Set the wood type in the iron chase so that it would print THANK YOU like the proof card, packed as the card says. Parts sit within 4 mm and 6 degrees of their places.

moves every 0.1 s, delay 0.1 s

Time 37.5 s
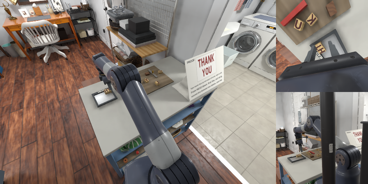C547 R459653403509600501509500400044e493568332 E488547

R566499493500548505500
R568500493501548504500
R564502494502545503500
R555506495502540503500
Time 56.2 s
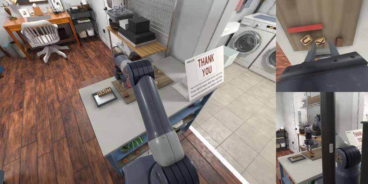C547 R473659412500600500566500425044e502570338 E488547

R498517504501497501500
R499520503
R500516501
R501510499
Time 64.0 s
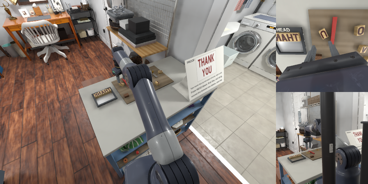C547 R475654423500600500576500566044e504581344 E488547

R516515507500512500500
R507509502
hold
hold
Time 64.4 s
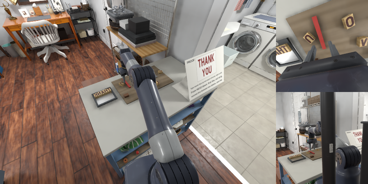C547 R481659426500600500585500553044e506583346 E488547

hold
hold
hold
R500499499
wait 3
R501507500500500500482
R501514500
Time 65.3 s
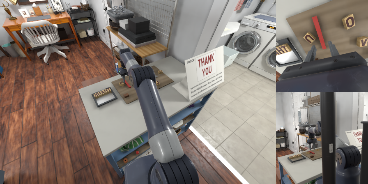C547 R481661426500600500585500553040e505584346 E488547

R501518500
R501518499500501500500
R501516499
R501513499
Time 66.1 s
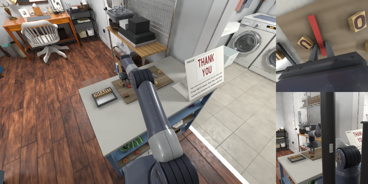C547 R481670426500600500585500552026e505589348 E488547

R501499499500500500474
hold
R501499499
hold
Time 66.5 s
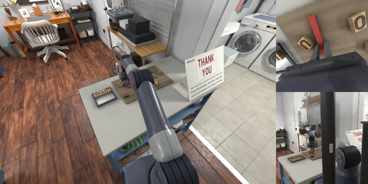C547 R481670426500600500585500552015e505588348 E488547

R501497499
R501487499
R500475499500499500500
R496462496500495500500
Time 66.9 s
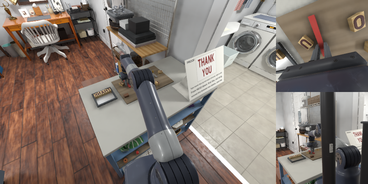C547 R481667426500600500585500552015e505586347 E488547

R491456490500488500500
R478463479500472500500
R465479468500456500500
R459492464500449500500
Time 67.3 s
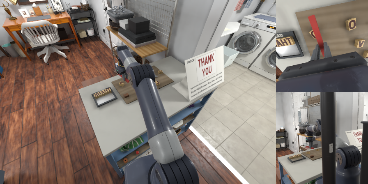C547 R474652420500600500565500576015e501575340 E488547

R460497464500448500500
R461501464500448500500
R461504465500449500500
R465517468500454500500
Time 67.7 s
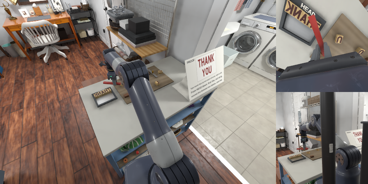C547 R455651404500600500491500600015e493568332 E488547

R473531475500464500500
R484535485500478500500
R494529494500491501500
R500516498
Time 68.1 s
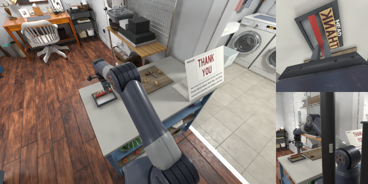C547 R445664396501600500449501586015e488571331 E488547

hold
hold
R501499499
hold
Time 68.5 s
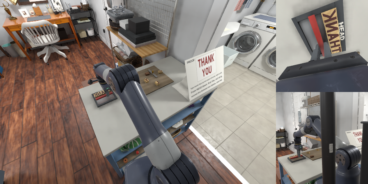C547 R445666396500600500448500585015e488572331 E488547

R501501500
R502502500
R502504500
R501504499
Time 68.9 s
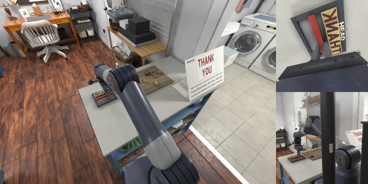C547 R445668396500600500448500585015e487573331 E488547

R501505499
R501505499
R501504499
R501502499
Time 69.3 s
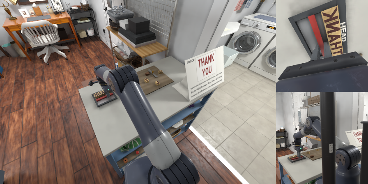C547 R445670396500600500448500585015e487574332 E488547

hold
hold
R501500500500500500510
R501500500500500500508
hold
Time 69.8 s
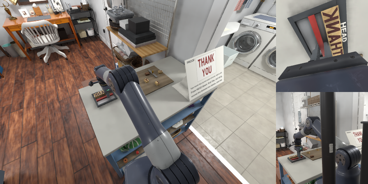C547 R445671396500600500448500585025e487574332 E488547

hold
hold
hold
R501491499
R502475499
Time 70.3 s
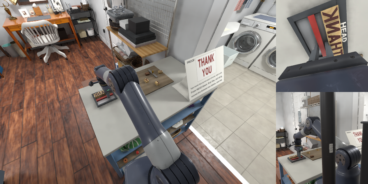C547 R445669396500600500448500585023e487573332 E488547

R508462506501500498500
R521458519503498495500
R535467532505496493500
R545482542507496491500
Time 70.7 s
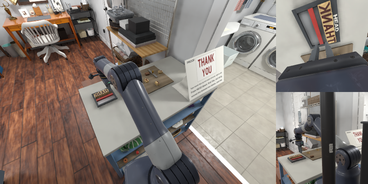C547 R453654404506600504445500584023e491569332 E488547

R550494547508496489500
R551498549508495488500
R551499550509495488500
R551499550509495489500
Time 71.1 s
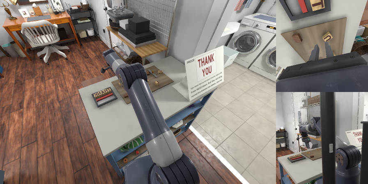C547 R475652425522596516440500580023e497577340 E488547

R550499548509495489500
R546502545509495490500
R539508538508496492500
R527515526506497494500
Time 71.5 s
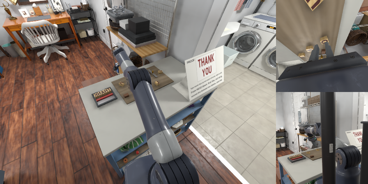C547 R495654444534590529434500575023e502589347 E488547

R514515514
R505508506502499499500
R501502501
hold
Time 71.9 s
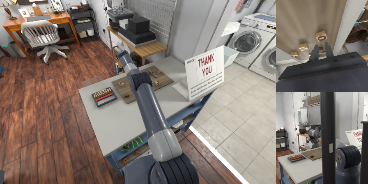C547 R499658448536588532433500574023e503593349 E488547

hold
R501499499500500500521
hold
hold
hold
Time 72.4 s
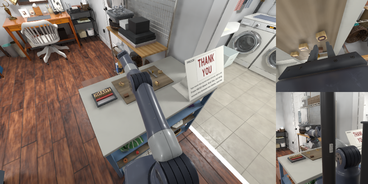C547 R499658448536588532433500574038e503593349 E488547

hold
hold
R500503500501499500500
R500511500501496500500
R500516500500495500500
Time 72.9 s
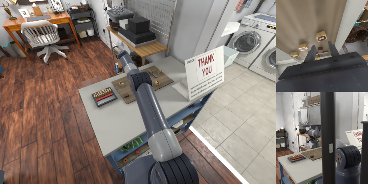C547 R498659448535587533432500573044e503593349 E488547

R500516500500497500500
R500513500
R501506500
R501501499
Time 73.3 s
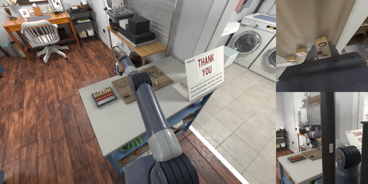C547 R498666448534587535429500571044e503595349 E488547

hold
hold
R501499499500500500460
R501499499500500500460
